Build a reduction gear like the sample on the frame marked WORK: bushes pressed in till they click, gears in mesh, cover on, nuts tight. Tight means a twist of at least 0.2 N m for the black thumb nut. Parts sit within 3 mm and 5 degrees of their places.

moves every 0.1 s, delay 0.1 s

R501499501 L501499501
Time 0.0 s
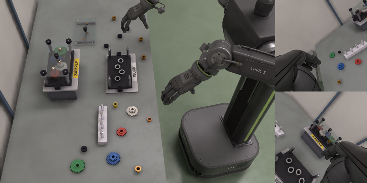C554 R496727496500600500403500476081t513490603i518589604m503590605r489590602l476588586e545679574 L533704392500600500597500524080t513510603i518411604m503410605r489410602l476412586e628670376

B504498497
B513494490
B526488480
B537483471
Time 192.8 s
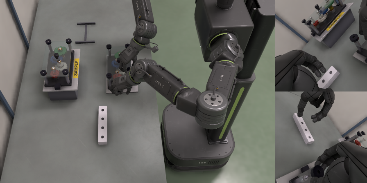C554 R489763469500600499417500444019t513522604i520554606m505554605r491535547l482535543e503697556 L483759434500600500599500489032t513483605i520439605m505439605r491466555l482467550e558703377

R501515500501489500500
R501517500500487500500t500512497m500496499r500501500
R501514500500490500500
R500508500500499500500
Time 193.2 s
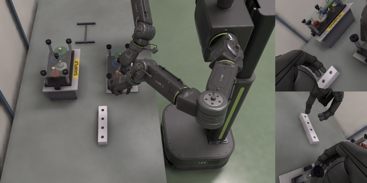C554 R490768469500600500424500435019t512522604i520554606m505554605r492536547l482535543e502699556 L483759434500600500599500489032t513483605i520439605m505439605r491466555l482467550e558703377

R500505501500507500500
R500502502500514500500
R501501503500516501500e500498489
R502501502500517501500
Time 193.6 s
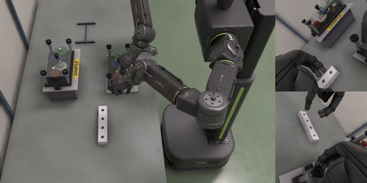C554 R489770469500600500418500443019t511522604i520554606m505555605r492536547l482535543e502701555 L483759434500600500599500489032t513483605i520439605m505439605r491466555l482467550e558703377

R503501501500517501500t503512497i498493498m500495498
R502502501500518500500
R501503501500517500500
R501504501500515500500
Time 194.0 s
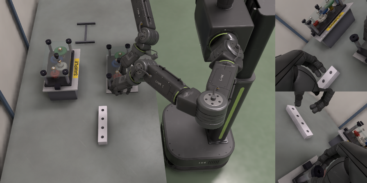C554 R489771469500600500408500461019t513522604i520554606m505555605r492536547l482535543e502701550 L483759434500600500599500489032t513483605i520439605m505439605r491466555l482467550e558703377

R501504501500511500500
R501503501500507500500
hold
hold
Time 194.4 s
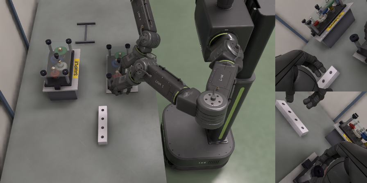C554 R489772469500600500405500470019t513522604i520554606m505554605r492536547l482535543e502702548 L483759434500600500599500489032t513483605i520439605m505439605r491466555l482467550e558703377

hold
R501498502t501509498i499494498m500497499 Lt500502500i500498500m501497500
R501497502t500503500i500498500m500499500 Lt500504500i500496500m501495500
R501496502t500499500i500501500m500501500
R501495501t500499500i500501500m500501500 Lm500498500
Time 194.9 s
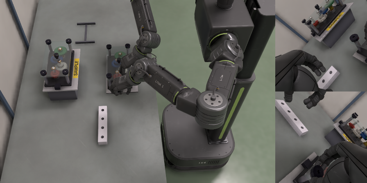C554 R489772469500600500404500471021t513522605i520555606m505555605r492536547l482535543e502702548 L483759434500600500599500489037t513485605i520436605m506436605r491466555l482467550e558703377

R501492501t500498500i500502500m500502500
R501487501500499500500t500498500i500502500m500503500 L500499502500499500500
R501478503500495500500t500495500i499507500m500506500r500499501l500500501 L497496509500498500500
R501470507500489500500t500492500i500510500m500509500r500498503e504482518 L493494518500496500500
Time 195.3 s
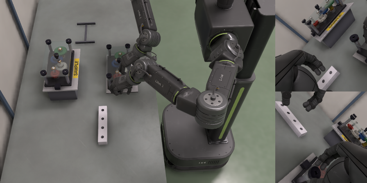C554 R489769469500600500405500470025t513519605i520557606m505558605r492536547l482535543e502701548 L483759434500600500599500490040t513487605i520435605m505434605r491466555l482467550e558703377

R500467521500485500500t500494500i500508499m500507500r500498505l500499503e506479536 L487496530500495500500
R499468537499483500500l501498505e509481552 L483501540499495500500
R498477552499483500500e512490567 L480505546500495500500
R497487560500483500500r500500502l500500503e516498572 L479509548500495501500
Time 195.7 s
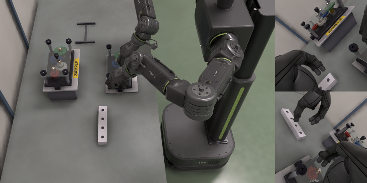C554 R489759476500600500411500455040t513513605i520566605m505565605r492534552l482533547e504695558 L478758444501600500600499495040t513487605i520435605m505434605r491466555l482467550e549699382

R498496563500483500500r500500502l500500501e521504573 L480511547500495501500
R498503563500483500500l500500502e526508571 L480514546500495501500
R498508562500483499500r500500502 L482519542500495501500
R498514561500483499500 L484525538500495501500
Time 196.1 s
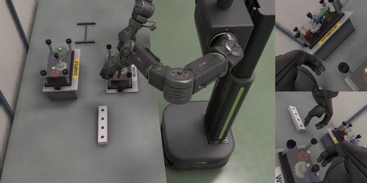C554 R487758499500600499423499436041t513513605i520566605m505565605r492534554l482533549e512696588 L470763461501600500600499502040t513487605i520435605m505434605r491466555l482467550e530697398

R498524553500483499500 L489526527500495501500
R499534543500484500500r500500501 L494525516501496501500
R500535528501485500500 L498517506
R501530514501488500500e505514510
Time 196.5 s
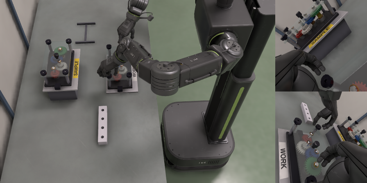C554 R486766514500600499435500424041t513513605i520566605m505565605r492534555l482533550e519701601 L467771468500600500600500506040t513487605i520435605m505434605r491466555l482467550e523700405

R501518505e500505501
R502509501500496500500 L501500499500500500500
hold
R501500500
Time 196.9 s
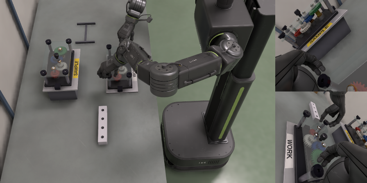C554 R486772516500600500442500419041t513513605i520566605m505565605r492534556l482533550e521705604 L467772468500600500600500507040t513487605i520435605m505434605r491466555l482467550e523702405

hold
hold
R511500490t500504500i500495500m500496500 L502500485t500498500i500501500m500501500
R521501484t501513498i499494500m500494499r500500499l500500499 L505500474t501486498i499507499m500507498r500500499l500500499e513500482
R521501494t500502500i500499500m500498500r500501500l501500500 L513500480t500497500i500502500m500503500r500501500l501500500e512498484
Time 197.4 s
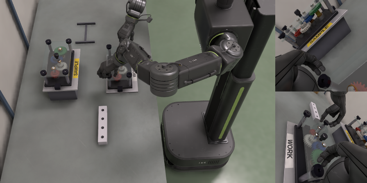C554 R487772516500600500442500419040t513513605i520565605m505565605r492534556l482533550e520705603 L466772467500600500600500507039t513487605i520435605m505435605r491466555l482467550e523702405

R512500512t500508499i500496500m500496499r500500499 L520500499t501488498i500506499m500506499
R495499525t499497500i501500500m500501500r500500501l500500501 L517500521t499504501i501500501m500499501r500500501
R481500528i500499500 L508499534
R470500518m498496499 L494499537i501504500
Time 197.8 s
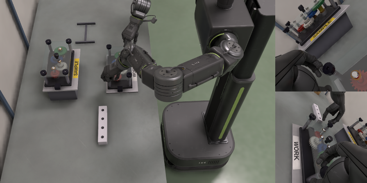C554 R491772516500600500442500418030t513521604i520561605m507566606r492534555l483533550e522705605 L471772463500600500600500508027t513477604i519435606m505440605r491467555l482467550e526701401

R468501507t500498501m498491499 L483500532t500503500i501512499
R476500491 L476500516i500511499m501506499
R489499475m500499500 L474499495i500502500m500505499e497501505
R506499467 L481499475i500499500m500501500
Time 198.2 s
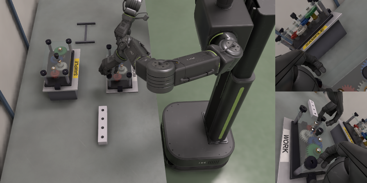C554 R481772520501600499442500419032t512517605i520562605m505561605r492534556l482533550e521705605 L466772474500600500600500507032t512483605i520440605m505437606r491466556l483467550e520702409

R521499469e487498484 L493499464
R531499483 L509499465
R535499497t510505500 L521499471t492496500
R527499510t512509500 L528500485t489490500
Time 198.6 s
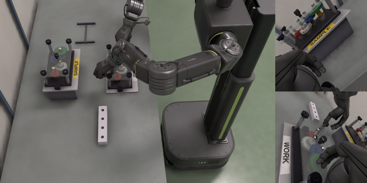C554 R487772512500600500442500419038t507511605i520562605m505561605r492534556l482533550e517705600 L464772465500600500600500507040t520491605i520439605m505438606r491466556l483467550e525702402

R514500523t504504499 L529501504t494494499
R496500531t500501500 L520500524t498498500e491497513
R481500530 L509499535
R470500518 L494499537t501501500
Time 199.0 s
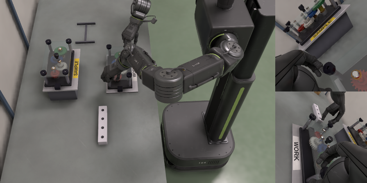C554 R490772517500600500442500418035t514518604i520562605m507569606r492534556l482533550e523705606 L471772464499600500600501508034t512482604i518432606m505438606r491466556l483467550e524701403

R468501506m499491499 L483500532i502512499
R477500490e482495479 L476500516i501511499m501506499
R489499476m500499500e478495474 L474499495i500502500m501505499
R506499468 L481499475m500501499
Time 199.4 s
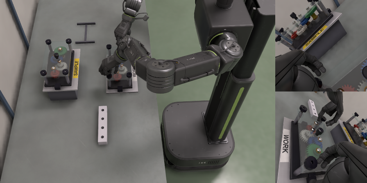C554 R481773519501600499442500419031t513517605i520562605m505561605r492534556l482533550e519704602 L465773474500600500600500507031t512483604i520440605m505438606r491466556l483467550e520702410

R521499469m500501500 L493500464i500498500
R531499483 L509500465
R535499496 L521500471t492496500i500499500e518499475
R527499510t512509500 L528500484t489491500e513495484
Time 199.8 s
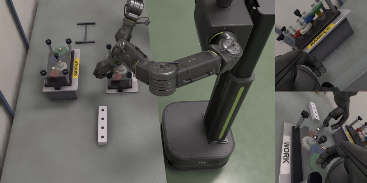C554 R485773512501600500442500419040t504509604i520562605m505562605r492534556l482533550e517704599 L463772466500600500600500507039t524491605i520439605m505438605r491466556l483467550e523703405

R514500523t504504500 L528500504t494494499e503497497
R496500531t500501500 L520500524t498499500e491498513
R481500530 L509499536e483498525
R470500518t498499500 L494499536e480500530
